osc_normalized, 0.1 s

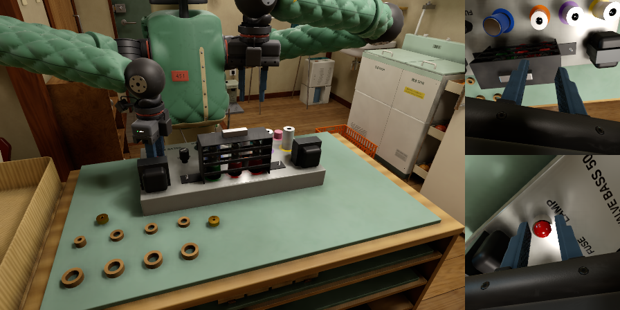R 649 -159 81, 0 -1 -100, -90 43 0, 32. L 687 79 244, 0 0 -100, 32 95 0, 35. Base. Camera 1303 -129 470, -83 22 -51, 25 97 0

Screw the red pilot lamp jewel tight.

[0.002, 0.000, -0.005, 0.002, -0.002, 0.259, 0.42, 0.000, 0.000, 0.000, 0.000, 0.000, 0.000, 0.37, 0.000, 0.000, 0.000]
